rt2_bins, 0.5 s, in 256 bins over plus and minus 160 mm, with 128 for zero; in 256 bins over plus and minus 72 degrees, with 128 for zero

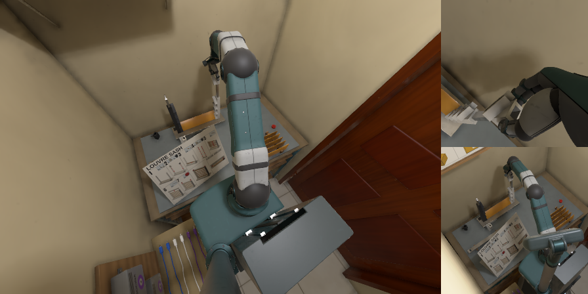R 709 -227 1162, -17 -16 -97, 99 -6 -16, 28, tips 15 26 124, 24 69 126, 7 68 125. Base. Camera -1 140 1695, 45 -25 -86, -49 -87 0

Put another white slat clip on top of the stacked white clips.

0 127 127 83 117 116 138 221 128 128 128 128 128 128 128 128 128 128 128 128
